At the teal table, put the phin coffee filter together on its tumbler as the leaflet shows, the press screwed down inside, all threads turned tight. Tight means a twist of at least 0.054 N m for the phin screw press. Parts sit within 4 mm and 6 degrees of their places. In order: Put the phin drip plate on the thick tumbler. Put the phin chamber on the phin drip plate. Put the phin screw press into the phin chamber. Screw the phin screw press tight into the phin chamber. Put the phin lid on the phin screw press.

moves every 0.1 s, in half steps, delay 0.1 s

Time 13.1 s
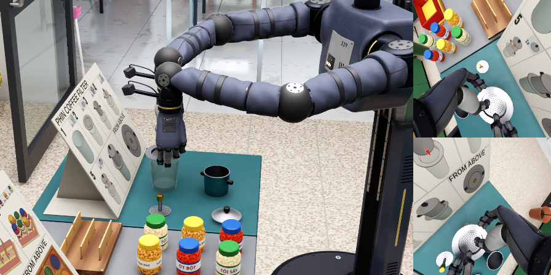C525 R478698672504584446495554584027t515526624i523567625m507568625r490540566l479539560e514642747 L479698652497584554494446584027t515474624i523432626m506433626r490460566l478461559e557649624

Rm499496499 L499500506502500501500
Rm499495499 Lm500502499
hold
hold
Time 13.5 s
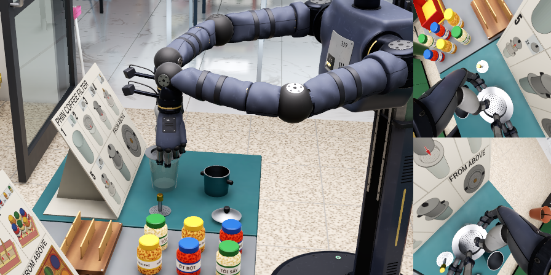C525 R478698672504584446495554584028t515526624i524568626m507569626r490540566l479539560e514642747 L479699652496584554494446584026t515474624i524433625m506433625r490460566l478461559e557649624

R503504495i500497499 L501502505
R505508496 L501506505i499504500
R504512498 L500510504
R503512499i499497500 L500512504
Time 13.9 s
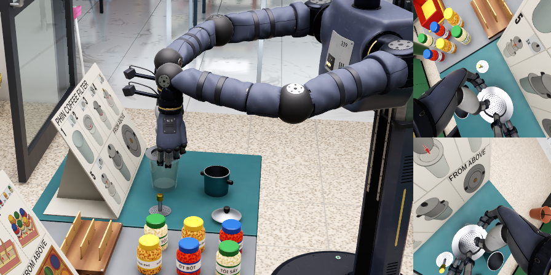C525 R478699672504584446495554584027t515526624i524567625m507568626r490540566l479539560e514643747 L480699652496584554494446584027t515474624i524432625m506432625r490460566l478461559e557650624

R501510498 L501510503
R501508498 L501508503
R503506499 L500506500
R502504501i500499499 L501504498
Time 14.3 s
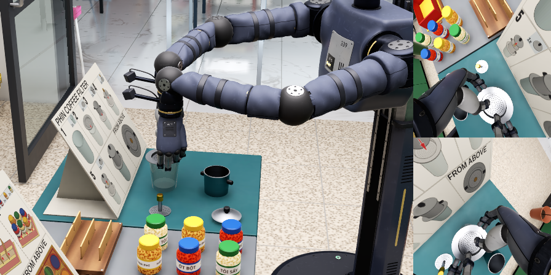C525 R478702672504584446495554584026t515526624i523567625m506567625r490540566l479539560e514644747 L480702652496584554494446584026t515474624i523433625m506433625r490460566l478461559e558651624

R501502505 L500502496i500503499m501501499
R499500509m499498499 L501500491i500502499
R499500513i500501500m499499499 L501498487i500501500m500499500
R499500513i500502501m500502500 L501498487i500498501m499498501
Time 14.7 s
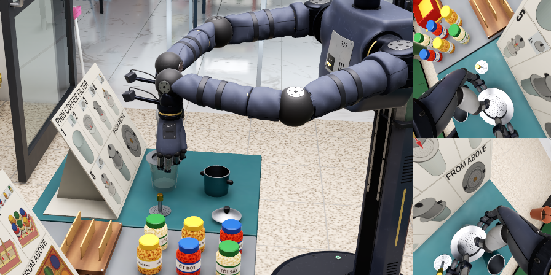C525 R478702673504584446494554584024t515526624i523565625m506564625r490540566l479539560e513644749 L480702651496584554494445584024t515474624i523436625m507434624r490460566l478461559e558651623

R499500509m501503501 L501500491i500497501
Rm501503501 Lm500499501
hold
hold
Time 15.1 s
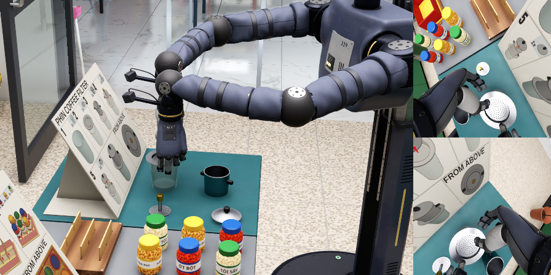C525 R478702675504584446495554584027t515526624i523568625m507567625r490540566l479539560e513644751 L480702649496584554494445584026t515474624i523433626m506432625r490460566l478461559e558651623

R498478508498496503500 L502484497
R496458514496492507500t500496500i500504500m500504500 L506472494t500504500i500496500m500496500
R494456518491480516500t500488500i500512500m500513500 L514472499495506501500t500512500i500487500m500488500
R493466517484468523500t500480500i500520500m500520500 L523482504489514503500t500520500i500480500m500480500
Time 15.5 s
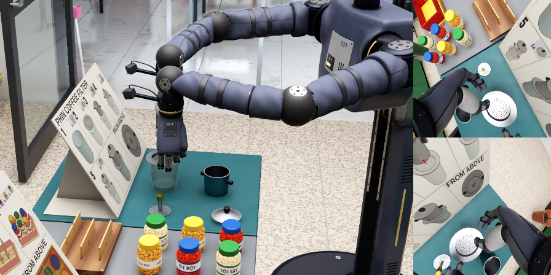C525 R477697677503583444489556582031t515524624i523570626m507570625r490540566l479539560e512642754 L481699648496584554495446584031t515476624i523431626m506430626r490460566l478461559e559650622

R487468518479458532500t500475500i500525500m500525500 L532488509484520504500t500525500i500475500m500476500
R484464521477454535500t500480500i500519500m500519500 L539492513483522506500
R485462522476452537500 L544496516480526507500e520492470
R486462520475452536500 L547498518478528506500
